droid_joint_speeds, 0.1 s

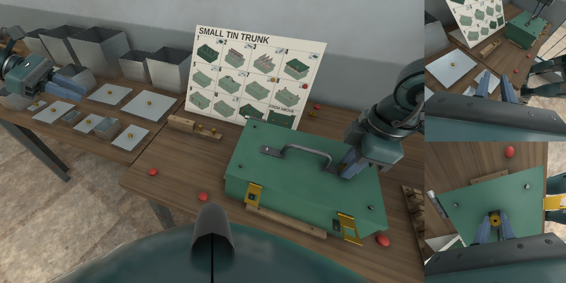R joints 87 76 -86 127 -90 91 165, 349 -300 932, 1 0 -100, -92 39 0, 23. L joints 83 60 -81 57 141 -88 91, 537 352 998, 8 -82 -57, -100 -9 0, 24. Torso joints 361. Base. Head 0 48. Camera 108 0 1287, 67 0 -74, 0 -100 0

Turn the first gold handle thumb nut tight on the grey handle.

[0.00, 0.00, 0.00, 0.00, 0.00, 0.00, 0.00, 0.66, 0.00, 0.00, 0.00, 0.00, 0.00, 0.00, 0.00, 0.79, 0.000, 0.000, 0.000, 0.00, 0.00, 0.00]
